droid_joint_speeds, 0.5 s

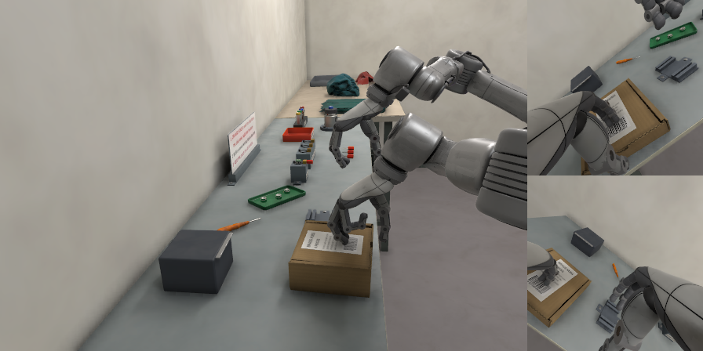R joints 105 62 -76 115 82 -79 73, 640 -121 191, -5 0 -100, 99 9 -5, 62, tips 9 -6 133, 25 77 135, 5 69 133, -11 78 131. L joints 104 52 -88 121 74 -76 95, 611 52 82, -10 -1 -100, -99 -2 10, 61, tips 12 -11 134, 25 -87 135, 7 -88 135, -11 -44 72. Torso joints 553. Base. Camera 577 870 509, 27 -91 -33, -96 -26 -7

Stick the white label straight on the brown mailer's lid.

[0.00, 0.00, 0.00, 0.01, 0.00, 0.00, 0.00, 0.40, 0.000, 0.000, 0.000, 0.000, 0.000, 0.000, 0.000, 0.000, 0.000, 0.000, 0.000, 0.000, -0.03, -0.13, 0.01, -0.46, 0.05, 0.08, -0.34, 0.36, 0.000, 0.000, 0.000, 0.000, -0.004, -0.001, 0.000, -0.004, -0.001, 0.000, 0.000, 0.000, 0.000, 0.000, 0.000, 0.000]
